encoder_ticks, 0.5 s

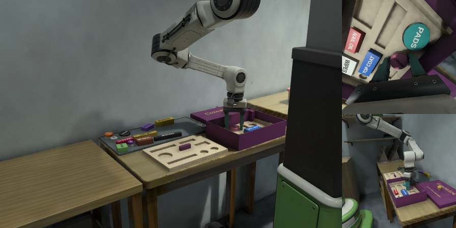R joints -24 66 118 100 -60 -70 -55, 627 -200 30, 0 0 -100, 53 85 0, 52. Torso joints 483. Base. Camera -523 523 535, 89 -33 -31, -36 -93 -2
1779,2801,3386,3185,1365,1255,1418,52,483,0,0,2048

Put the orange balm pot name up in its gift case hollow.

1767,2855,3350,3260,1321,1209,1394,52,484,0,0,2048
